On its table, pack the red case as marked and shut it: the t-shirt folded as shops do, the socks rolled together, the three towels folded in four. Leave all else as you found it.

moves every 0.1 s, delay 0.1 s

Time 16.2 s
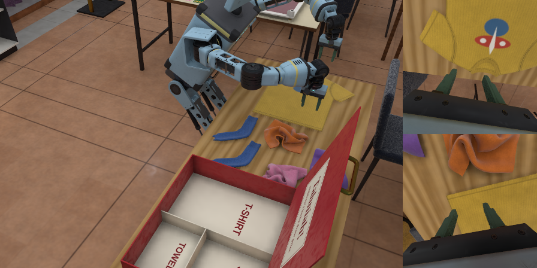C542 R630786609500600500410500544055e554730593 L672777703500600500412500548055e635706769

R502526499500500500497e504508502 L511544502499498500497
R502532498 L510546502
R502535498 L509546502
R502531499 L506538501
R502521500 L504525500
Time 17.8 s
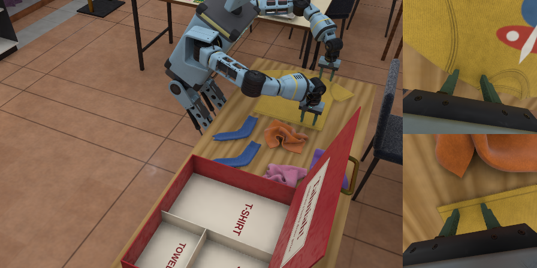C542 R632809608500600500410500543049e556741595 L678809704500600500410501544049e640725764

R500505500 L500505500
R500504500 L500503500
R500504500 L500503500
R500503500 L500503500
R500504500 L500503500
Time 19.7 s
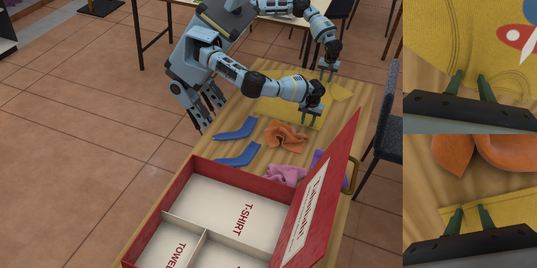C542 R632812608500600500410500543037e557743595 L678811704500600499410500544037e640726764

R500504499500500500497 L500504500500500500497
hold
R500504500500500501497 L500503501500500500497
hold
R500504499500500500497 L501504500500500500497
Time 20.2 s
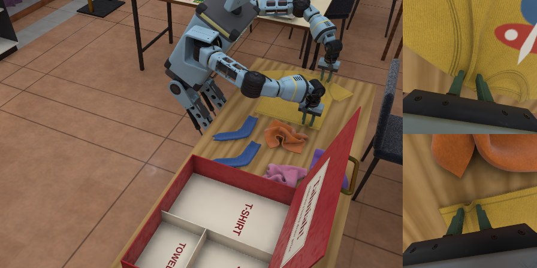C542 R632812608500600500410500543029e557743596 L678811704500600500410500544029e640726764

hold
R500504500500500500497 L501504500500500500497
hold
R500504499500500500497 L500504501501500500497
hold
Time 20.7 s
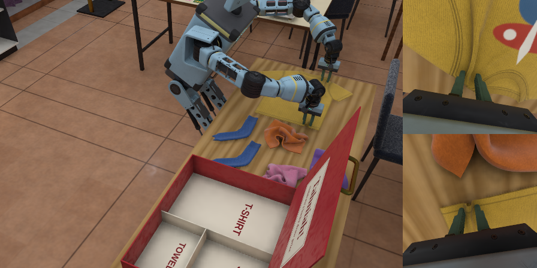C542 R632812608500600500410500543023e557743595 L678811704500600499410501544023e640726764

R499504499500500501497 L501503501500500500497
hold
R500504500500500500497 L501504500500499501497
L500504500
R500504499500500500496 L500504500500500500496
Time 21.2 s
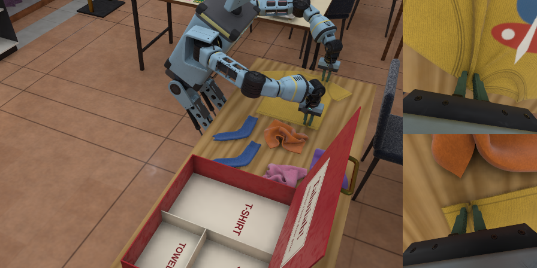C542 R632811608500600500410500543015e557743595 L678811704500600500410500543015e640726764

hold
hold
hold
R500504500500500501497 L500503501501500500497
R500504500500500501497 L500503501501500500504
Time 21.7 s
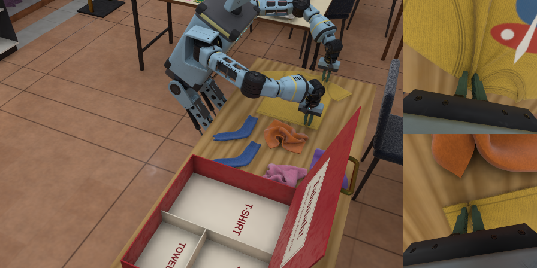C542 R632812608500600500410500543007e557743595 L678811704500600499410500543008e640726764

R500504499500500500497 L501504500
hold
L500504501500500500490
hold
R499504500
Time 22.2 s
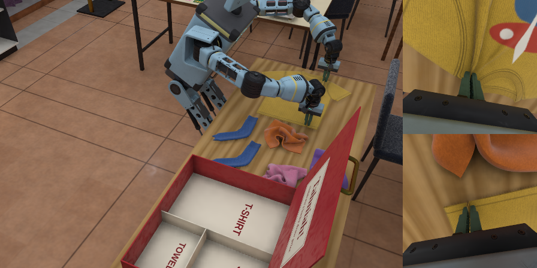C542 R632811608500600500410500543004e557743595 L678811704500600500410501543004e640726764

hold
hold
hold
hold
L501503501
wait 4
R499497499 L500497501
R499489499 L501489501
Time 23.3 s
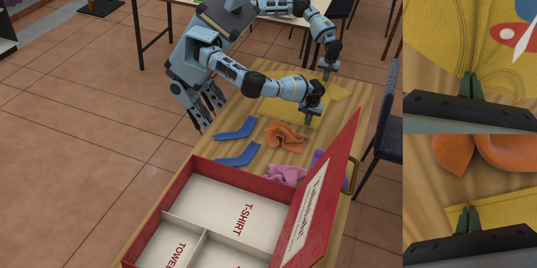C542 R632811608500600500410500543004e556743595 L678811704500600500410500543004e640726764

R500477499 L501478501
R500469499501501500500 L501470501
R500467499 L501467501
R500467499 L501467501
R500467499e501481500 L502467500
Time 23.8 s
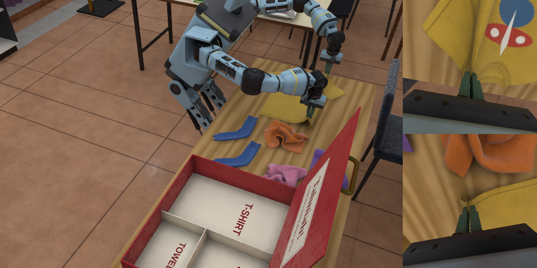C542 R632797608500600501410500544004e555737594 L679797704500600500410500543004e639720766

R500467499499500500500 L502467500500500499500
R502467498498500497500 L502468499499500497500
R503467498497500494500 L503467498497500494500e494478508
R504467497497500494500 L505467498497500493500
R505467497497500494500 L506467498497500494500
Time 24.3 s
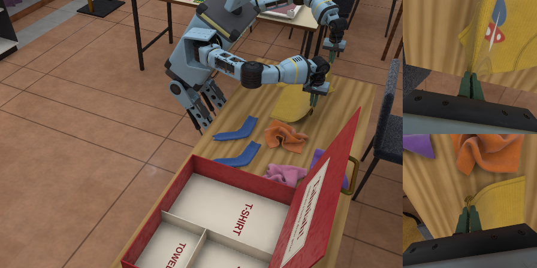C542 R633779607506600497410507544004e554728593 L680778704507600497410507543004e637710769

R507468497496500493500 L507468497497500494500
R508468496496500493500 L508468496497500493500
R509468495497500494500e499483503 L509468495497500493500
R509468495497500494500 L509468495497500493500
R510468495496500493500 L510468495496500493500
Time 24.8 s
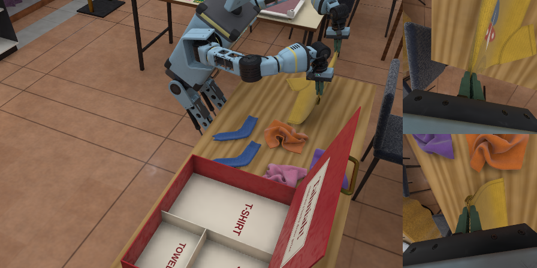C542 R637760605518598492412520543004e552720593 L684760702519598491412521542004e634702772

R510469495496500493500 L510469496496500493500
R510468495496500493500 L510468495497500493500
R510469495496500492500 L510469495497500492500
R511469494496501492500 L511469494496500492500e497496501
R511470493496501492500e500487505 L512470494496500492500
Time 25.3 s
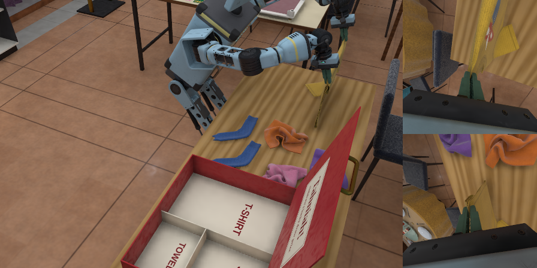C542 R643743602532594485416535541004e552713595 L690743699532594485416535541004e631696772

R513469493495500492500e499486506 L513471495496500492500
R513469493495500492500e501486507 L513469493496500491500
R514471493496500492500 L514471493496500492500
R514471492496500492500 L515471492496500492500
R515471492495500492500 L516471492496500491500
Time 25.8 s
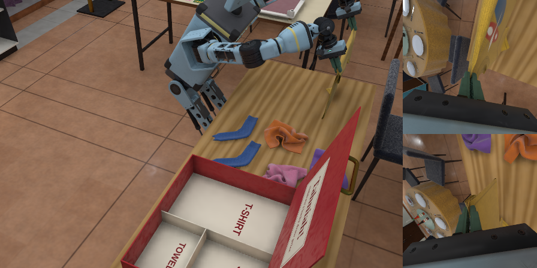C542 R650726598545587478422550538004e553706599 L697726696545586478422550538004e629693770

R515471492495500491500 L515472492496500492500
R512477493497500493500 L512478494496500494500
R509485495498500495500 L509485496497500495500
R505493497 L505493497
hold
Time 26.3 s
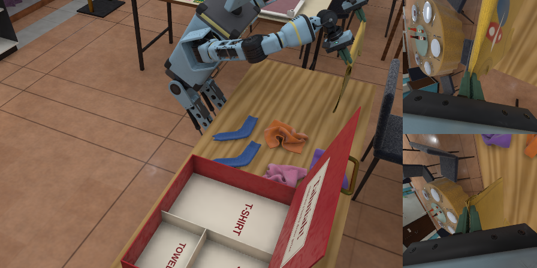C542 R657715595555579474429561535004e555702603 L704714693555579473429561534004e628691766

hold
L500500501
hold
hold
R500500500
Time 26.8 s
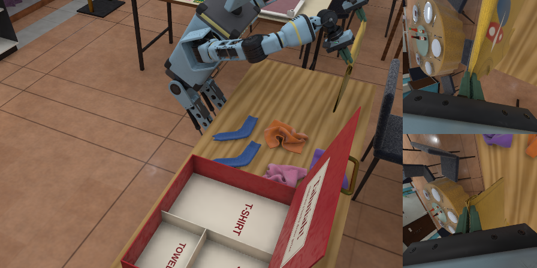C542 R657714595555579474429561535004e556702603 L704714693555579473429561534004e628691766

hold
hold
hold
hold
hold
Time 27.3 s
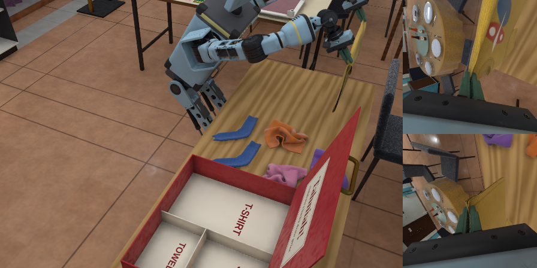C542 R657714595555579474429561535004e556702603 L704714693555579473429561534004e628691766

hold
hold
hold
hold
hold
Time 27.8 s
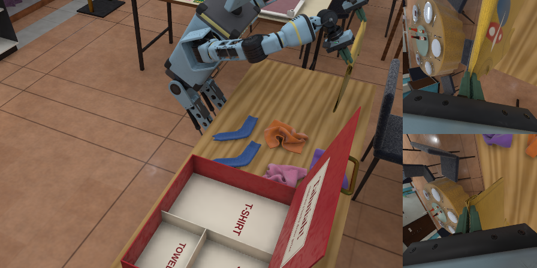C542 R657714595555579474429561535004e556702603 L704714693555579473429561534004e628691766

hold
hold
hold
hold
hold
hold
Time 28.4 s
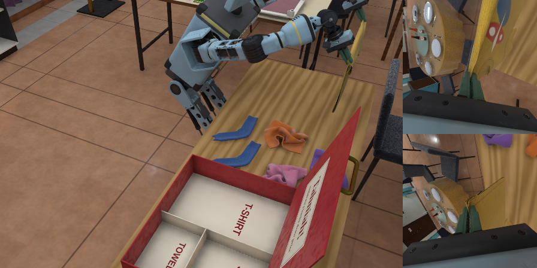C542 R657714595555579474429561535004e556702603 L704714693555579473429561534004e628691766

hold
hold
hold
R496504502 L497504502
R492509504500500501500 L492509504501500501500
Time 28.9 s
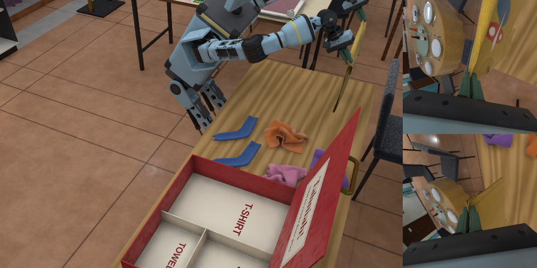C542 R657715595555579474429561535004e556702603 L704714693555579473429561534004e628691766

R488515507501500503500 L488514507501500502500
R484519509501500504500e487504488 L484518509502500503500
R482521510502500504500e487505487 L482520509502500504500
R482520510502500504500e488505488 L482520509502500505500e504508516
R482521509502500505500 L482520510502500505500e506510515
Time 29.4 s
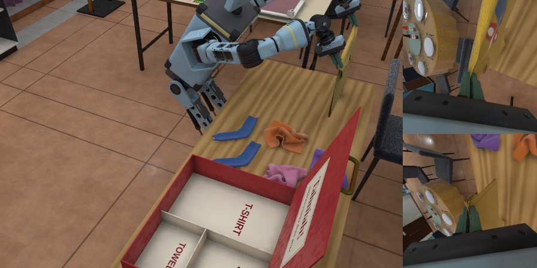C542 R649724600551582475426557536004e550705597 L695724696551582476426557536004e628691774

R482521510503500505500 L482521510502500504500e503506514
R481521510503500505500 L482520510503500504500
R480520509503500505500 L481519510503500505500
R481519510503500505500 L481519510502500505500e503508513
R482520510502500505500 L481520510502500505500e505512512
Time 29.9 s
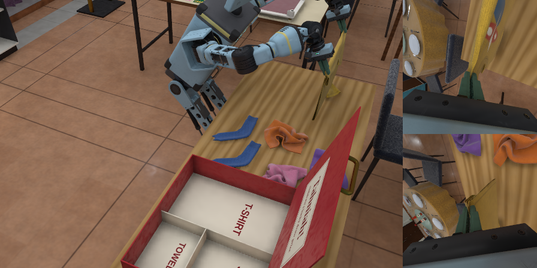C542 R638735604543588479421548538004e544709591 L685735702544588479421548538004e630695782

R481520510502500505500 L482520510502500505500e504510510
R481520510503500505500 L482520510503500504500
R481519509503500505500 L481519510503500504500
R481520510502500505500 L481519510502500505500
R481520510502500505500 L481520510502500505500
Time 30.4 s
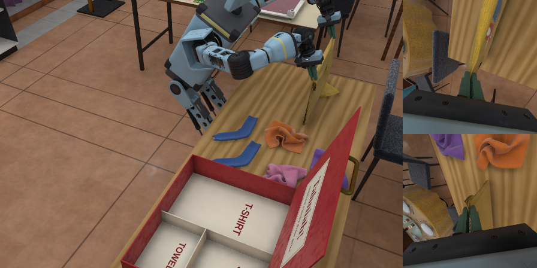C542 R628746610535592483417539540004e540712587 L674746707536592483418540540004e631699788

R481520510503500505500 L481520510503500505500
R480519510503500504500 L481519509503500505500
R480520510502500505500e491504495 L481520510502500505500
R481520510502500505500 L481520510502500505500
R482519510503500505500 L481520510503500505500
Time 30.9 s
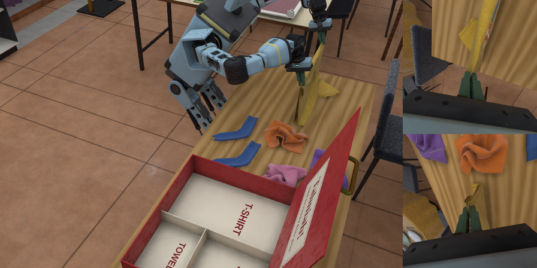C542 R617757615527595486414531541004e535716584 L664757712528595486414531541004e631703794

R481520509503500504500 L482520510503500504500e500504506
R481520510502500504500 L482519509502500504500e499503507
R481520510502500504500 L481519510502500503500
R481520510502500504500 L481520510502500503500
R482521510502500504500 L482521509501500503500
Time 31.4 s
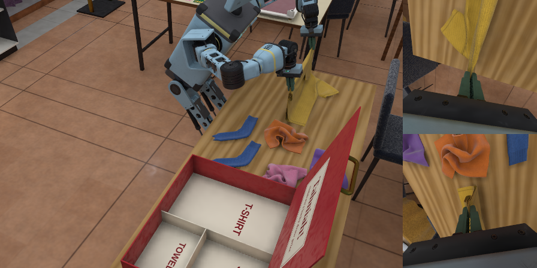C542 R606768620521597490413523543004e532721581 L653768717521597490413523543004e631706797

R482521509502500503500 L482521509501500503500
R481521509502500503500 L482521510502500504500
R481520509501500503500e494505497 L482520509502500504500
R482520509501500504500 L482520509502500503500
R482520510502500504500 L482520510502500503500
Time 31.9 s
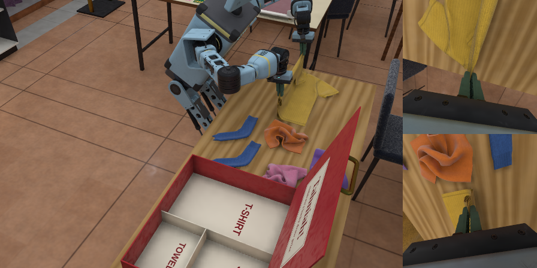C542 R596779625515599492411517543004e528725579 L643780722515599493411516543004e631711801

R481521510502500503500 L482520510501500503500e500505504
R481520509502500503500 L481520510501500503500
R481520509502500503500 L481520510502500504500
R481520510502500504500 L482520510502500504500
R481519510501500504500 L481520510502500503500
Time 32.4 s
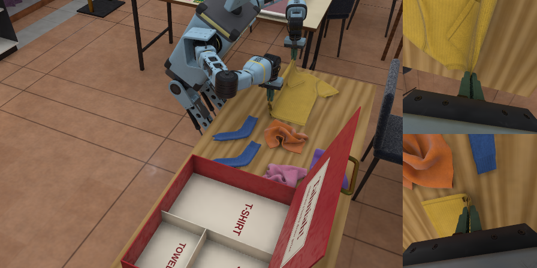C542 R586791630509599496411510544004e525730578 L633791727509600496411510544004e632714803

R481519510501500503500 L481519510502500503500
R480518510502500503500 L480518510502500503500
R480518510502500503500 L480518510501500503500e501507502
R480518510502500503500 L480518510501500503500e501506502
R480517510501500503500 L481517510502500503500e502507501
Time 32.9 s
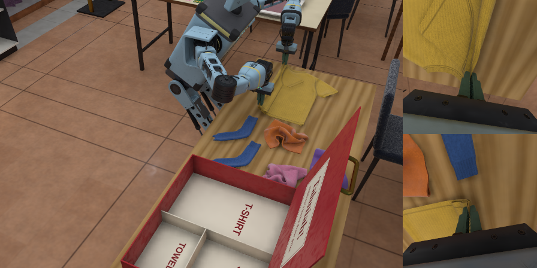C542 R575801635504600498410504544004e523735577 L622801732504600498410504544004e633719804

R483513509501500503500 L484513508502500503500e502507501
R490508506501500502500 L489508505e501505501
R495505503 L494505503e501502502
hold
L500500500500500501500
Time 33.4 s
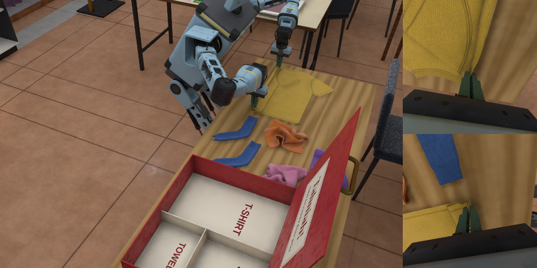C542 R569806638500600500410500544004e522739577 L615806735501600500410501544004e633723804

hold
hold
hold
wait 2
R499500500500500500510 L500499500500500500510
R499500500500500500505 L500500500500500500506
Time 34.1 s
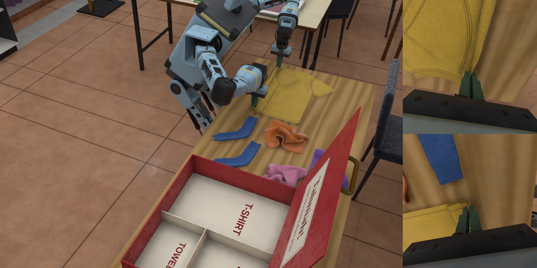C542 R569807638500600500410500544004e522738577 L615807735500600500410500544004e633723804

R500500500 L500500500
hold
hold
hold
L500500500500500500497
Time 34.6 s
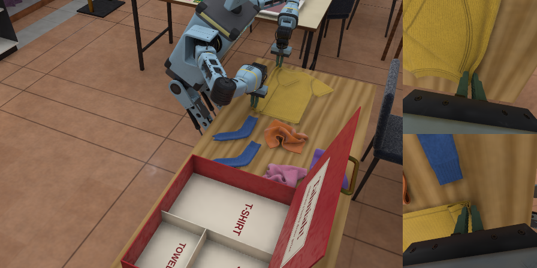C542 R568807638500600500410500544009e522738577 L615807735500600500410500544009e633723804

hold
L500500500500500500505
hold
hold
hold
R500500500500500500519 L500500500500500500519
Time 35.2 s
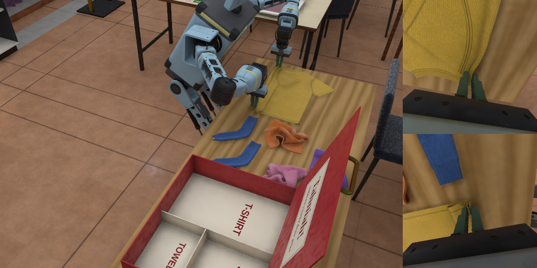C542 R568807638500600500410500544009e522738577 L615807735500600500410500544009e633723804

hold
hold
hold
R500499500500500500510 L500500500500500500510
R500496500 L500496500
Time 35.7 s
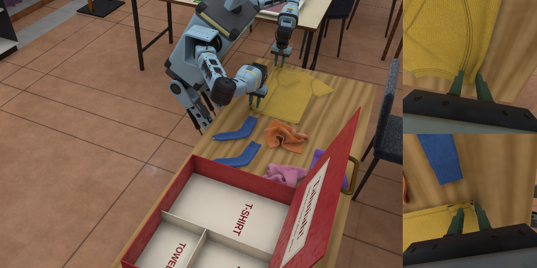C542 R568807638500600500410500544028e522738577 L615807735500600500410500544028e633723804

R500491500 L500491500
R500480500 L500480500
R500471500 L501470500
R503470498 L503470499
R507473496500499500503 L507474497500500500503e495484502
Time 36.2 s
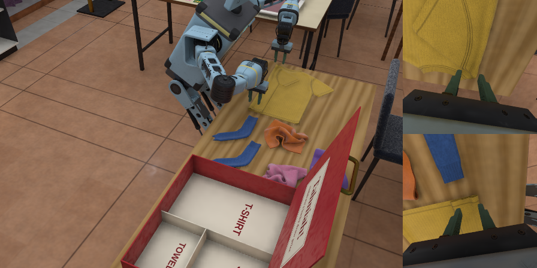C542 R568798638500600500410500544038e521734577 L615798735500600500410500544038e631719807

R514476493 L513476493e497486499
R518479491 L518478490e499491496
R517484492 L517484491e500493495
R513489494 L513489494
R507494496 L507494497
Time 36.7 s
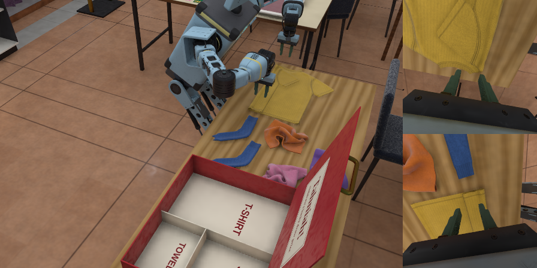C542 R576786635500600500410500543041e523728578 L622786732500600500410500544041e630713806

hold
R500500500
hold
R501500500 L501500499
R505500497 L507500493
R511501494500500500497 L515500485501500500497
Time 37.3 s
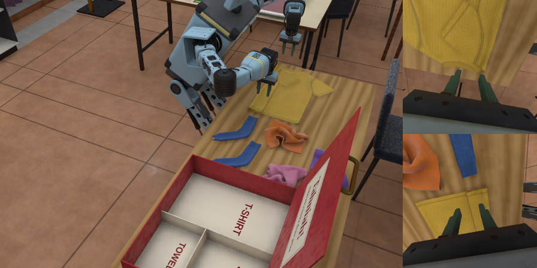C542 R577784634500600500410500543041e524728578 L624784731500600500410500544041e630712806

R519502490 L525501475
R526502486e510498503 L533502467500500500496e510498467
R528503485 L536503464e510500465
R527504486500501500496 L535504465e509503464
R526506487 L534505467e507504465
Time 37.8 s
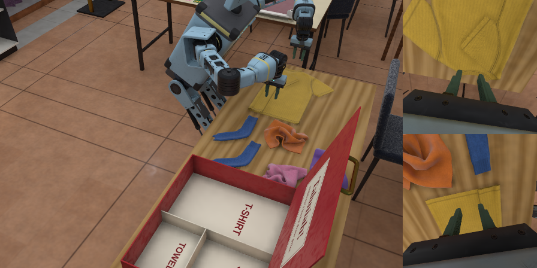C542 R589785628500600500410500543038e528728579 L639785717499600501410499544036e635712791

R525507487500500499500 L533506468500500499496
R524507487 L532506470
R523508487500500499497 L531507471
R523509488 L530509472
R522510489 L529510473499499499497
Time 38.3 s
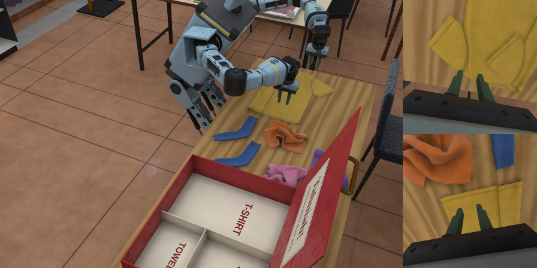C542 R602789622500600500410500544031e535730582 L658788700500600501410499544032e639716772

R521513489 L528513475
R521517489 L527517476
R520525490e514508507 L526526478
R519531491499500499497 L524534480
R515527493 L518532485
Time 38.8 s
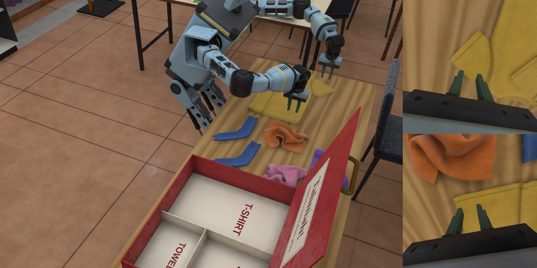C542 R614798616499600501410499544031e543734586 L673797687500600500410500543029e638726753

R510520496 L512523489
R505510498 L506512495
hold
R500499500500500500500 L501500500500500500500
hold
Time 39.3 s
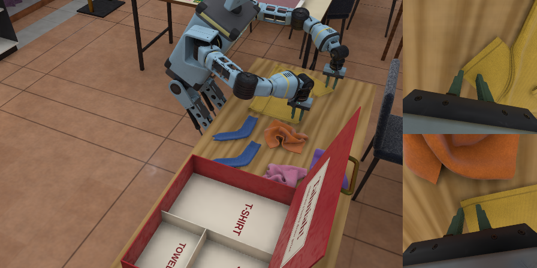C542 R619807614500600500410500544028e547739588 L679807682500600500410500543029e636735743

hold
R500501500
R500504500 L500504500
R500508500 L500508500
R500510500 L500510500
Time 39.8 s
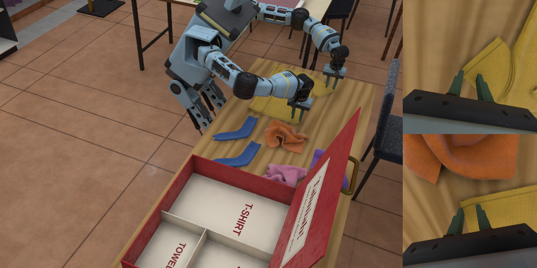C542 R619808614500600500410500544028e547739588 L679808682500600500410500543029e636736743

R500509500 L500509500
R500507500 L500506500
R500504500 L500504500500500500497
R500504500
hold
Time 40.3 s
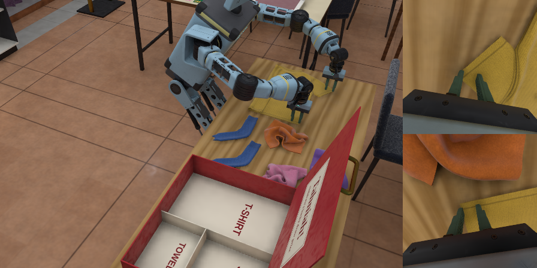C542 R619811614500600500410500544028e547741588 L679811682500600500410500543026e635738742

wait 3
L500503500500500500503
hold
hold
L500503500500500500497
hold
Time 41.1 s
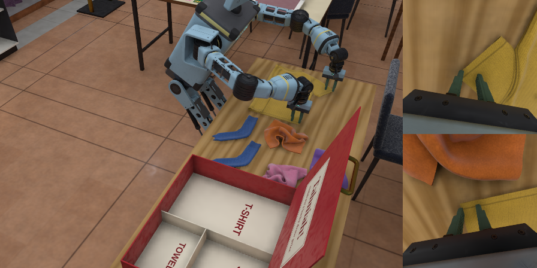C542 R619811614500600500410500544028e547741589 L679811682501600500410501543029e635738742

hold
hold
R499504500500500500497 L500504501501500501497
R499503501 L499504501
R498504501500500500495 L498503501500500500497
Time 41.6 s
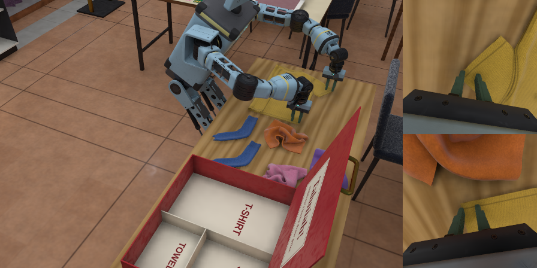C542 R619811614500600500410500544025e547741588 L679811682500600500410500543024e635738742

R498504501 L498503502
R498503501500500500496 L498504502501500500496
R497503501 L498504502
R497504501500500500496 L497504502500500501495
R497504501 L497503502
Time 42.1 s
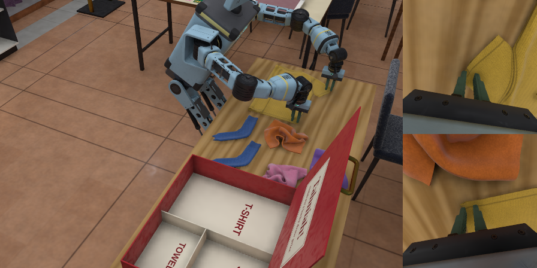C542 R618811615500600500410500543013e546741588 L678811682501600500410501543012e636737743

R497504501500500501496 L498504502501500500497
R497504501 L498504502501500500500
R497504501501500500497 L498504502500500500497
R496504501 L497504502
R497504501
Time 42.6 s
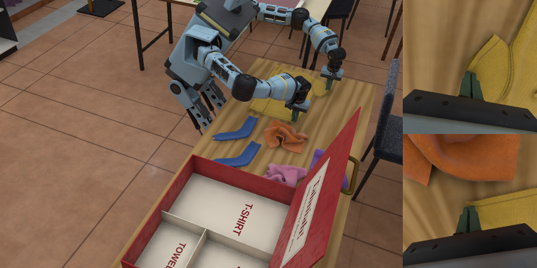C542 R617811615501600500410501543003e546741588 L677811683501600500410501543001e637737745

L499503501501500501500
L499504501
hold
R499503500
hold
R499504500
hold
hold
hold
hold
hold
hold
hold
L499505501
hold
L499504501
hold
hold
hold
hold
hold
hold
L499505501
hold
L499504501
hold
hold
hold
R499503500
hold
R499504500
L499505501
hold
L499504501
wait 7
L499505501
hold
L499504501
hold
hold
hold
hold
hold
hold
L499505501
hold
hold
L499504501
hold
hold
R499503500 L499502501
R498501500 L499499501
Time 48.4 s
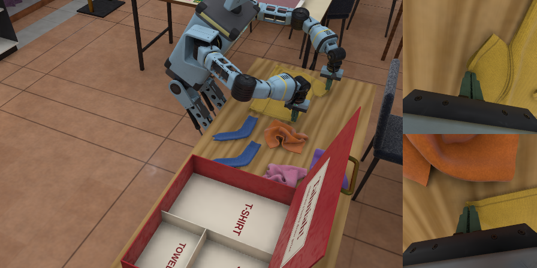C542 R617811615501600500410501543003e545741587 L677811683501600500410501543001e637736746

R498499501 L499495501
R498496501 L499491501
R499494500 L499488501
R499493500 L499488500
R499494501 L499489500
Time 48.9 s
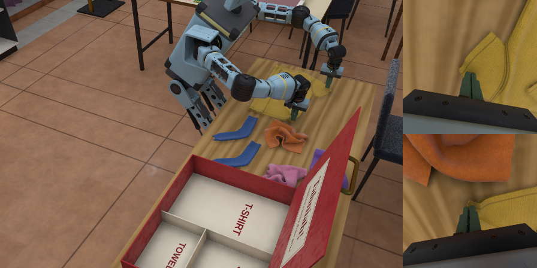C542 R616809616500600500410500543003e545740587 L676807683500600500410500543001e637734747

R499494501 L499489501
R499495500 L500491501
R499497500 L499494500
hold
hold
